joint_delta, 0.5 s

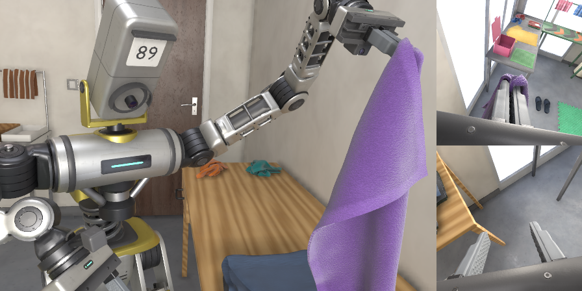R joints 74 63 -72 137 -117 63 -143, 409 -122 977, 52 43 -74, 64 -77 0, 60. L joints 140 48 -93 73 100 -71 13, 548 276 1393, 85 -25 -47, -28 -96 0, 3. Torso joints 377. Base. Camera 810 -261 1363, -78 58 -24, 58 81 5

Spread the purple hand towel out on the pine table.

R500502500500502499498500 L498500502500501501499498 B455504396
